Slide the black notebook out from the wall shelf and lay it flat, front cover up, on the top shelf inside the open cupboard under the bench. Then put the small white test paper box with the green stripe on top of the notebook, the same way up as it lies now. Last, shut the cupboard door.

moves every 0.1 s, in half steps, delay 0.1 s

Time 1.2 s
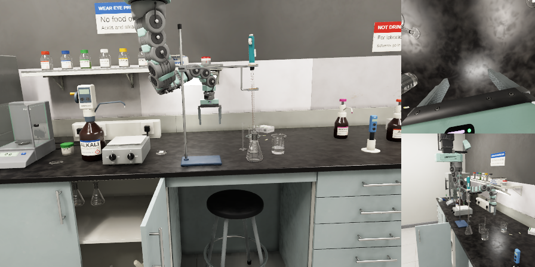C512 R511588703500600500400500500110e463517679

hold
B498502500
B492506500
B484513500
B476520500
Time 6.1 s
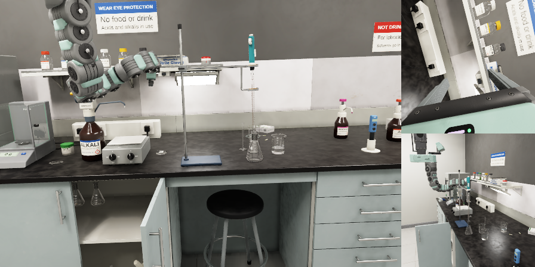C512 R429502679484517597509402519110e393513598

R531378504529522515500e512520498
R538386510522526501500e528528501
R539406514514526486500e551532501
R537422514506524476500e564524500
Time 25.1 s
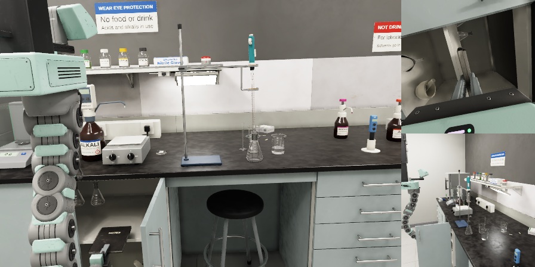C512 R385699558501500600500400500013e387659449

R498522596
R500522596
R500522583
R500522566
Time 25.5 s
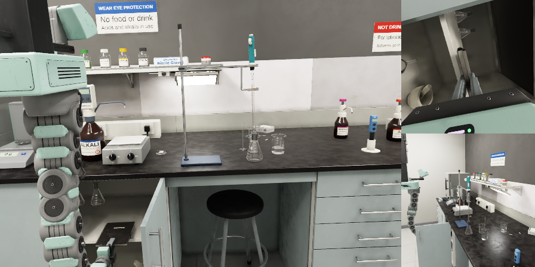C512 R385704579501500600500400500013e386663470

R500518542
R500516523
R500510511
R499508503
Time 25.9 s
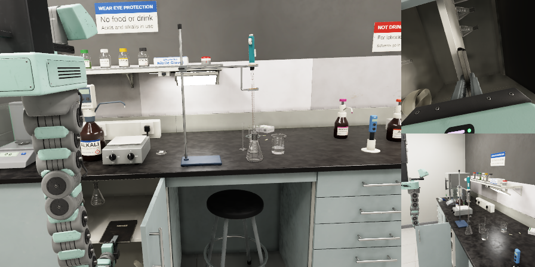C512 R385707587501500600500400500013e386664479

hold
hold
hold
hold
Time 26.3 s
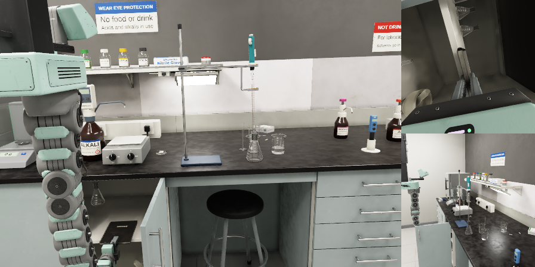C512 R385708587501500600500400500013e386664480

R501500502498500501519
hold
hold
hold
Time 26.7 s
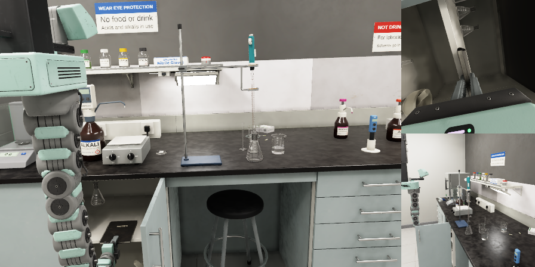C512 R385708587501501600500400501013e386664479

hold
hold
hold
hold
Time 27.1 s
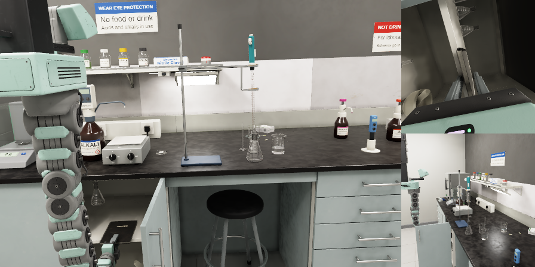C512 R385708587501501600500400501032e386664479

R499500498
R499500490
R500500477
R501500461
R501496451
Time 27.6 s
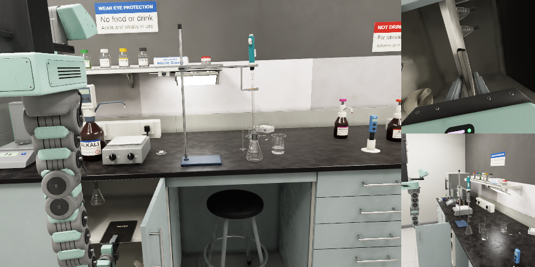C512 R385708583501501600500400501032e386664474

R499486456497500499500
R499476473494500500500
R501476496494498500500
R502478518494498500500
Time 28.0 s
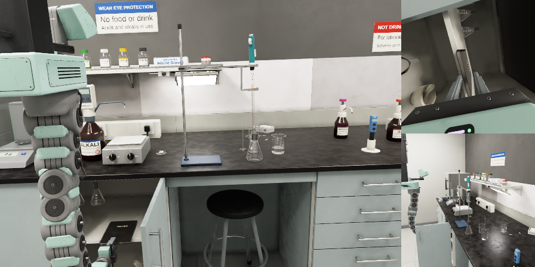C512 R385704577500505600500400505032e387661464

R500486536
R500494540
R498500543
R500500542
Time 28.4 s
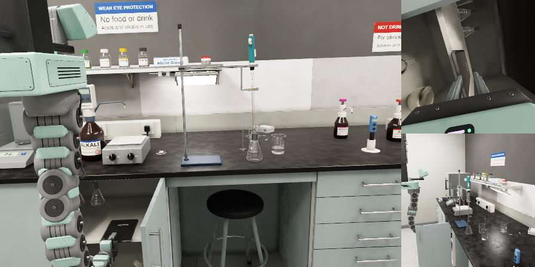C512 R385703584500507600500400507032e387661469

R500500540
R500500536
R500500530
R500500519
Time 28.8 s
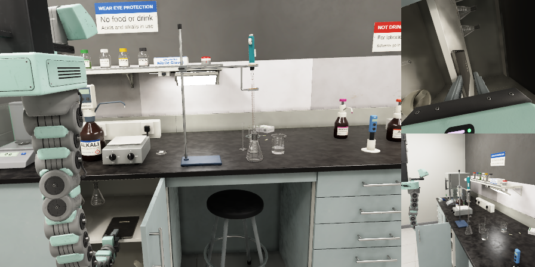C512 R385703591500507600500400507032e387662475

hold
hold
hold
R499498492500502494500
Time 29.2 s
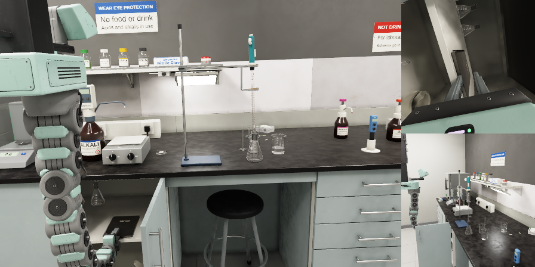C512 R385703592500507600500400507032e387662476

R500496481501502485540
R502494457501500472540
R503492437498500458540
R504490433493500450540
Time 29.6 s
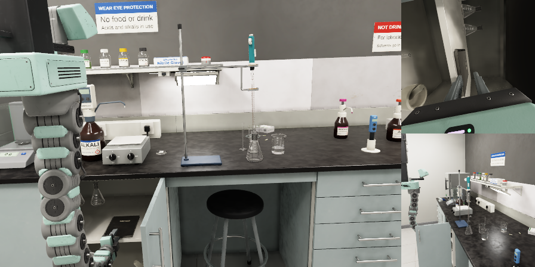C512 R385702584502508600481402508032e385661468

R499488445489502445540
R499494467478502440540
R500496487470500439540
R502492499462496441540
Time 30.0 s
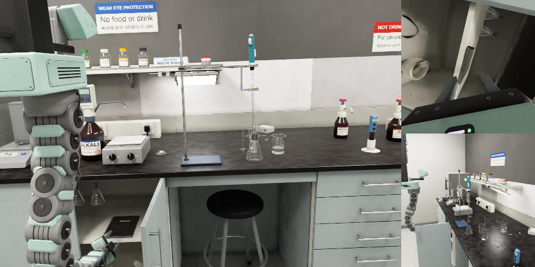C512 R385700576508521597443421522068e376656457

R503490501456492443540
R502484489455486446533
R502478476454478449500e502462495
R504474464453474453500e537466491
